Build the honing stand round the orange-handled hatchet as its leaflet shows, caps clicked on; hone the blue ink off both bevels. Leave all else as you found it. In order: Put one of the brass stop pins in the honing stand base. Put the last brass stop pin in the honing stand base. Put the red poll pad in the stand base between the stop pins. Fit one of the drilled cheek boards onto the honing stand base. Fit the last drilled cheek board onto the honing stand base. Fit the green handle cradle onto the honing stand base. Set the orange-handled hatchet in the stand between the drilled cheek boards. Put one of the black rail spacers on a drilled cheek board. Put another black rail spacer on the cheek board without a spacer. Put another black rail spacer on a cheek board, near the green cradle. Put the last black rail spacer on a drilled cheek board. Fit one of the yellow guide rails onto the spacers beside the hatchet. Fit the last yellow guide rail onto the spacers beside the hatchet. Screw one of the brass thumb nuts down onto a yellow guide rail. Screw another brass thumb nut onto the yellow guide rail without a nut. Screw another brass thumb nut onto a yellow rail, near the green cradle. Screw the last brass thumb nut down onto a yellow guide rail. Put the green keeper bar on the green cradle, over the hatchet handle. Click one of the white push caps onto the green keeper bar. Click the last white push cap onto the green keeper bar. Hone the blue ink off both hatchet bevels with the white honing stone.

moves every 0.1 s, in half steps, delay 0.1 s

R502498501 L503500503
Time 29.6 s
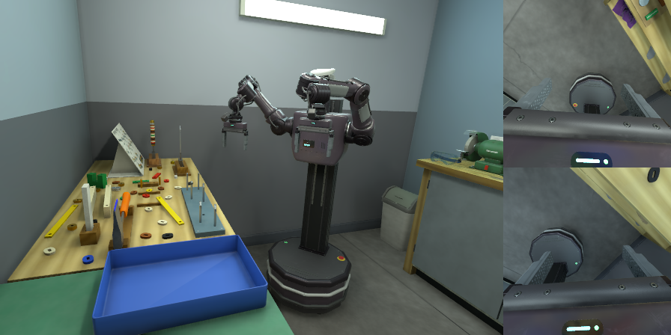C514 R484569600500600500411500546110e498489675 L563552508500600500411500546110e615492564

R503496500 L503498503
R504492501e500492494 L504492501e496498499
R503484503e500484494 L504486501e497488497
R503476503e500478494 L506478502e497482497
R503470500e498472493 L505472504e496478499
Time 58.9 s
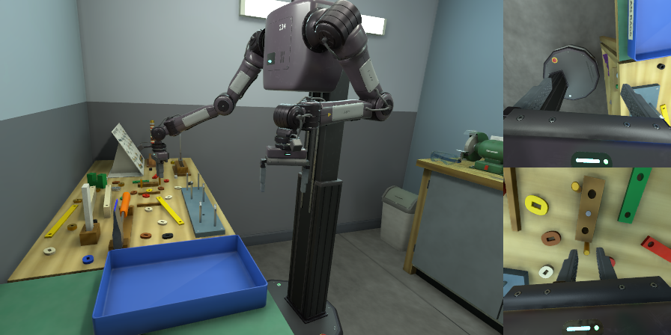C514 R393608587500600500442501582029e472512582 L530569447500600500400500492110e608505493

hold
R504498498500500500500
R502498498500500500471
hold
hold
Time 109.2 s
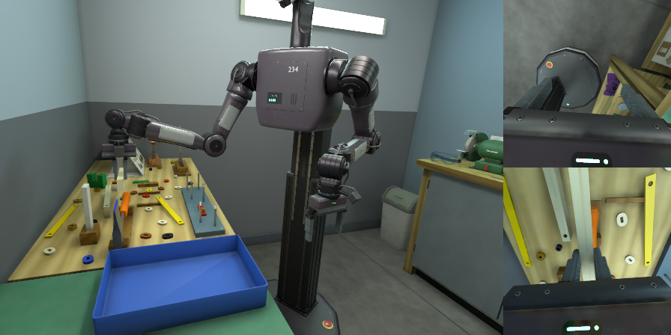C514 R396582497503600491591501541019e473555536 L564602445500600500413500451110e615539518

R606506504504486500500
R607506507506484501500
R612504507505486503500
R612500507505498503500e567508558
R612496507506510501500
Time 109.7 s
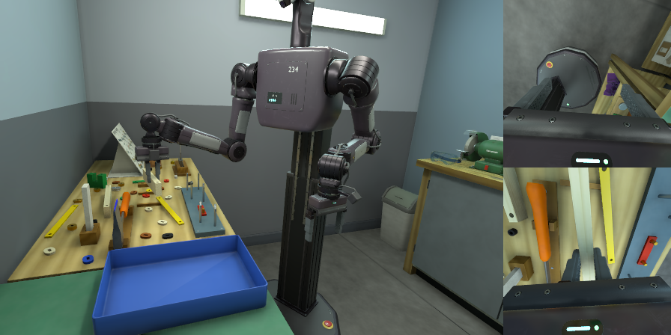C514 R423583498502600495586501551019e493559551 L564602445500600500413500451110e615539518

R612494507506516501500
R610492506505518503500
R609492499504518502500
R605494495502514501500
R588498492501510498500
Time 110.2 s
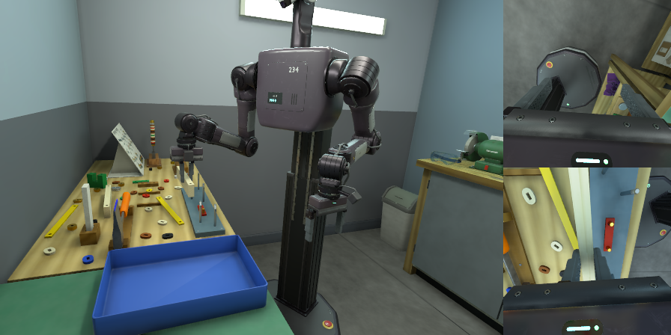C514 R453582499499600500593501537019e500556571 L564602445500600500413500451110e615539518

R563498493
R532498495500502500500
R512500499500502500500
hold
hold
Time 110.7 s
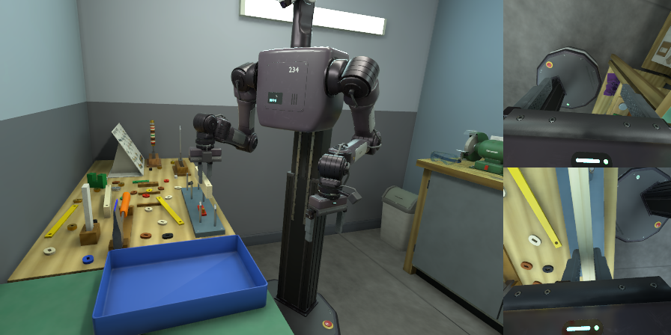C514 R464582498500600500594500534019e500554575 L564602444500600500413500451110e615539518

hold
hold
R498500499
R497500501
hold
hold
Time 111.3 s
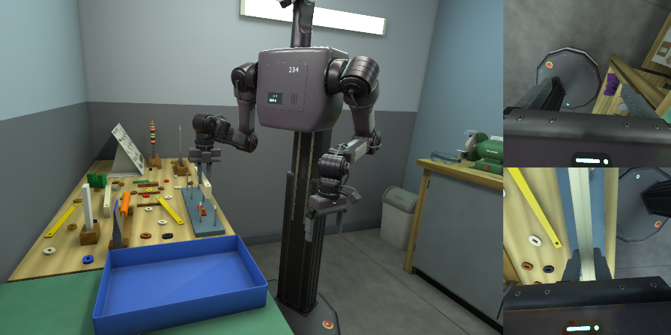C514 R464582498500600500594500534019e500554575 L564602445500600500413500451110e615539518

hold
R498500499
R494500499
R492502498
R492502498
R492502498
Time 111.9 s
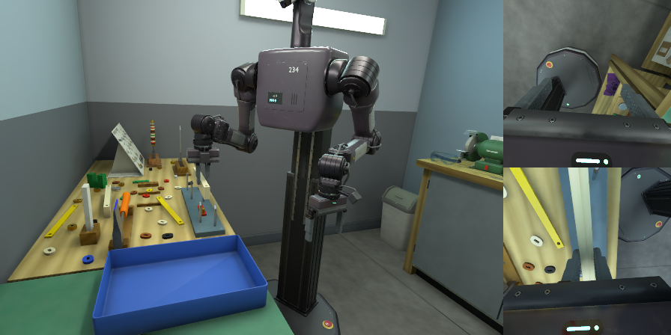C514 R462583497500600500594500534019e499555574 L564602444500600500413500451110e615539518

R492502498
R490502497
R490502497
R492502498
R492502498
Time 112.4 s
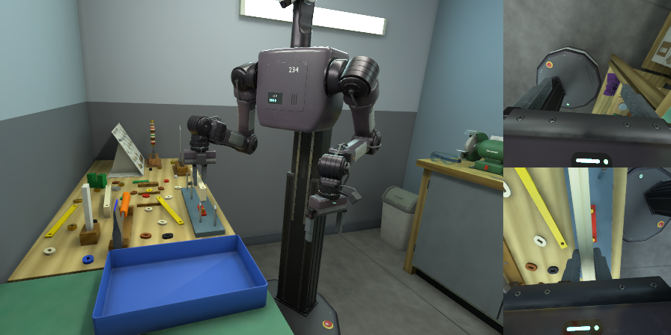C514 R459584496500600500594500534019e499556571 L564602444500600500413500451110e615539518

R492502498
R496506500
R499508502
R500508500499500497500
R498508499501500494500
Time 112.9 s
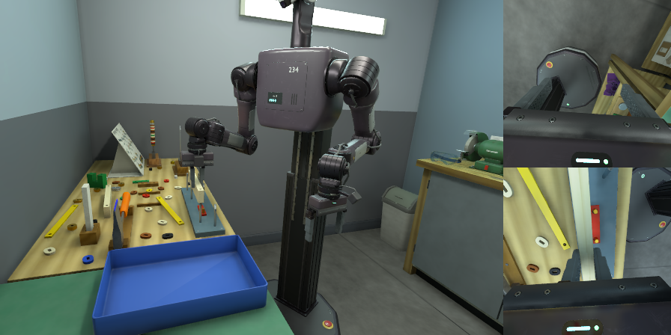C514 R458586496501600500594499534019e500556570 L564602445500600500413500451110e615539518

R498508499504500493500
R497508501503498495500
R497508501
R497508501500498500500
R497510501
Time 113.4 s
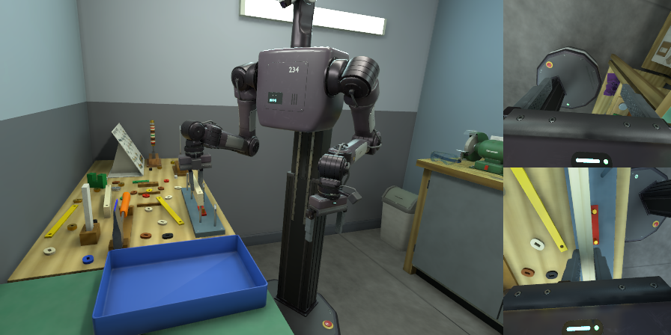C514 R457589495506600502594494534019e501557567 L564602445500600500413500451110e615539518

R498510499
R500510500497500505500
R501508503497500510500
R503506504497500510500
R504504502497500505500
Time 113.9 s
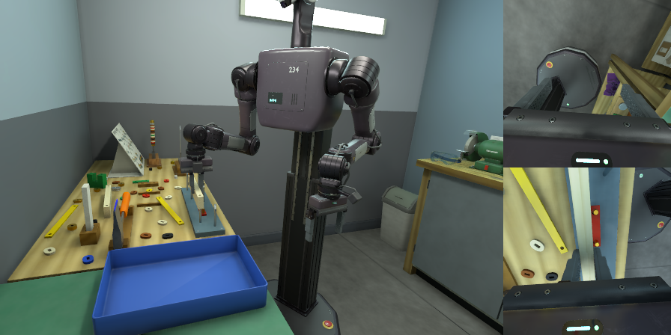C514 R458591496501600501594499534019e502556570 L564602444500600500413500451110e615539518

hold
hold
hold
hold
R501522503
R501544503
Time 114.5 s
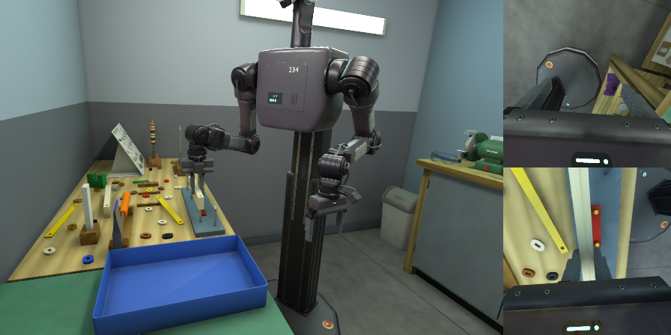C514 R458592495500600500594500534019e503556571 L564602444500600500413500451110e615539518

R502552501
R502548501
R502538501
R501526503499500502510
R501518503
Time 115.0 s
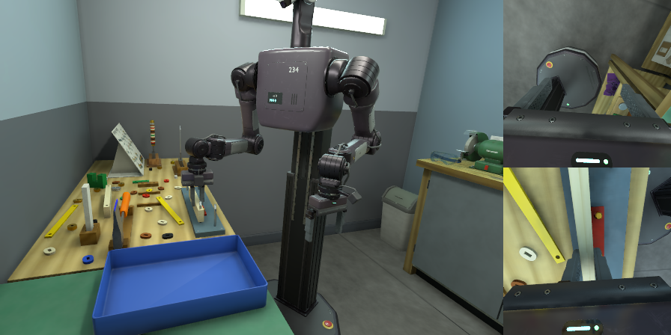C514 R458603495500600500594500534019e506556570 L564602445500600500413500451110e615539518

R503518504
hold
hold
hold
R500494500
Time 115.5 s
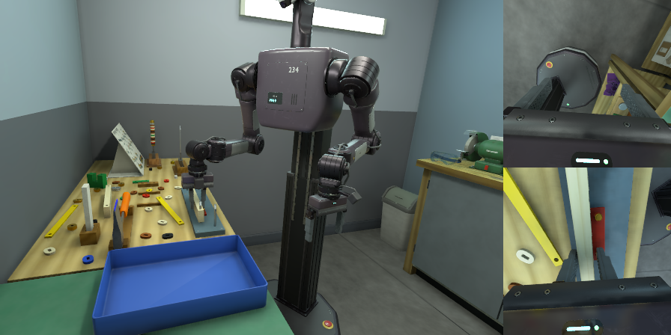C514 R458606496500600500594500534029e507556570 L564602444500600500413500451110e615539518

R500470500500500500500
R500444500
R499434502
R496440503
R479460505e492504485
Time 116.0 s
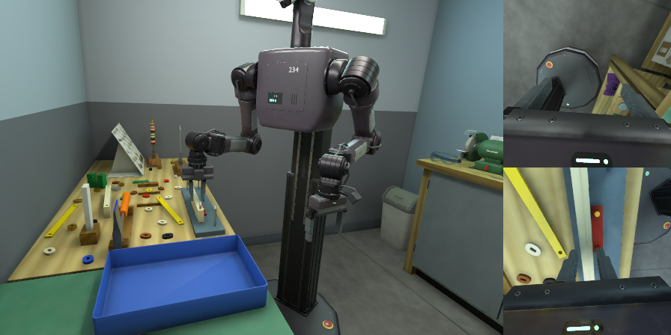C514 R457594496500600500594500534029e502556571 L564602444500600500413500451110e615539518

R458482507500500500509
R434496510500498500500
R412502512500496500500
R400504513
R398504514500498500500
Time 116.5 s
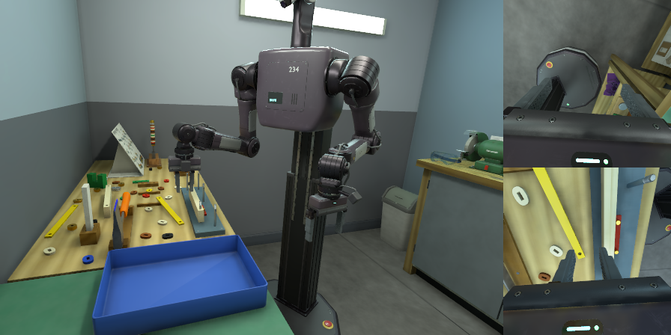C514 R437591498501600500594499535038e499559559 L564602444500600500413500451110e615539518

R398504516501496503500
R398504516501496503500
R398504516
R397504515499498502500
R398504514499496502500
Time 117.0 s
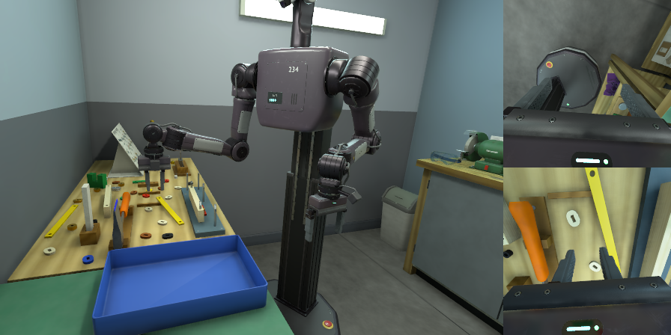C514 R412593502500600500593500538038e484558546 L564602445500600500413500451110e615539518

R399502514
R398502516501498503500
R399504514501496503500
R402504514
R404502515500498500500
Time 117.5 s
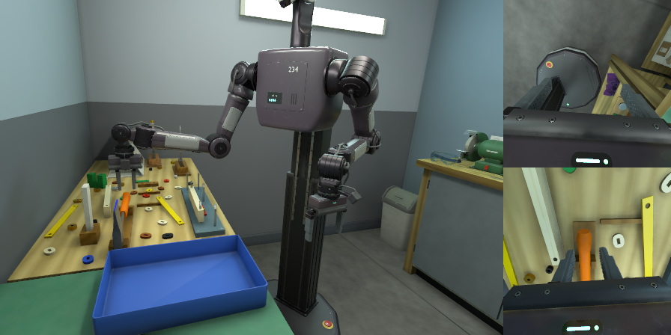C514 R380595506500600500591500541038e464551537 L564602445500600500413500451110e615539518

R421500512
R446498508501498503500
R475498505
hold
hold
